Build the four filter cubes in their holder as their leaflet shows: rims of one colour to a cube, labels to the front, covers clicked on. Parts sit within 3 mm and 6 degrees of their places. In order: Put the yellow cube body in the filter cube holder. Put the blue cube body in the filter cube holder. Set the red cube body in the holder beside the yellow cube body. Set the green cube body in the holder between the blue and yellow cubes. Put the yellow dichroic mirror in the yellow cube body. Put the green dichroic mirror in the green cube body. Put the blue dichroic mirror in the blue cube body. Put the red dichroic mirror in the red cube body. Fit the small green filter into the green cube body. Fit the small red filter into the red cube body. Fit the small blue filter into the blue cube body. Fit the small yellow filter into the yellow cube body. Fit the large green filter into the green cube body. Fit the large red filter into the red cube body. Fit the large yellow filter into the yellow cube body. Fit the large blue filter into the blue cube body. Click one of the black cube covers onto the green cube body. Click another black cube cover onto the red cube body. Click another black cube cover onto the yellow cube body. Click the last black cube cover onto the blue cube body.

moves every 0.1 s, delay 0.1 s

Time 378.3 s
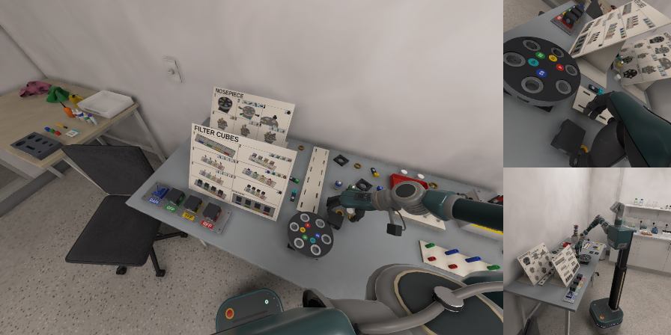C551 R581650315500600500415500553066t515506624i524587625m506587625r490540566l478539559e621547249 E486551

R497524500
R498524500
R498520500
R498515500
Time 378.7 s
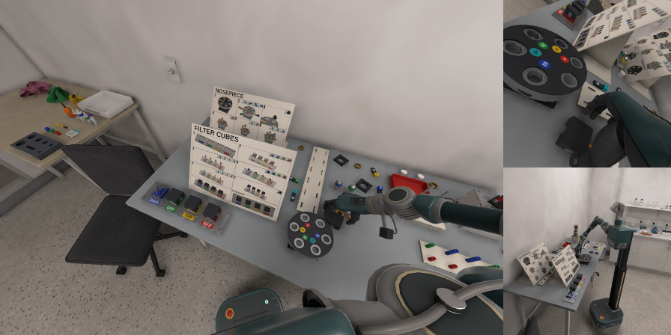C551 R580660315500600500416500554066t515506624i524587625m506587625r490540566l478539559e621551255 E486551

R498510499
R499506499
R499503499
hold
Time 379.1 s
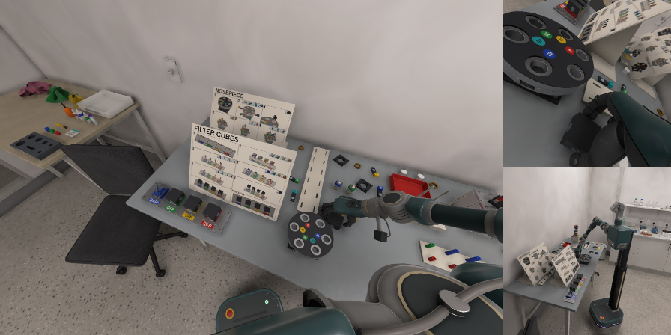C551 R580664315500600500416500554066t515506624i524587625m506587625r490540566l478539559e620553257 E486551

hold
hold
Rt500505500i500495500m500495500
hold
Ri500495500m500495500
